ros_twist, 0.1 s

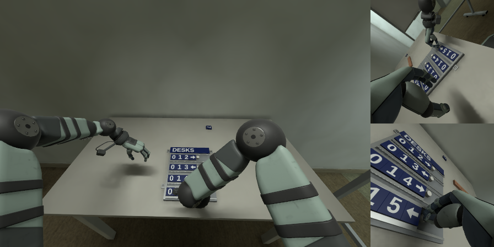R 417 -56 36, 0 1 -100, 93 -36 0, 0, tips 12 36 105, 20 43 105, 5 41 105, -9 35 49. L 509 229 137, 0 0 -100, -1 100 0, 48, tips 13 -9 105, 20 -69 106, 5 -69 105, -8 -34 55. Base. Camera 138 5 642, 78 2 -62, 3 -100 0

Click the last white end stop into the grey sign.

right_twist: {linear: {x: 0.004, y: -0.012, z: 0.060}, angular: {x: 0.00, y: 0.00, z: 0.00}}
right_gripper: {position: 0.005}
right_thumb: {thumb_x: 0.001, thumb_y: -0.119, thumb_z: 0.019}
right_index: {index_x: 0.009, index_y: 0.088, index_z: 0.008}
right_middle: {middle_x: 0.001, middle_y: 0.092, middle_z: 0.011}
right_ring: {ring_x: 0.000, ring_y: -0.011, ring_z: 0.027}
left_twist: {linear: {x: 0.000, y: 0.000, z: 0.000}, angular: {x: 0.00, y: 0.00, z: 0.00}}
left_gripper: {position: 0.048}
left_thumb: {thumb_x: 0.000, thumb_y: 0.000, thumb_z: 0.000}
left_index: {index_x: 0.000, index_y: 0.000, index_z: 0.000}
left_middle: {middle_x: 0.000, middle_y: 0.000, middle_z: 0.000}
left_ring: {ring_x: 0.000, ring_y: 0.000, ring_z: 0.000}
cmd_vel: {linear: {x: 0.000, y: 0.000}, angular: {z: 0.00}}
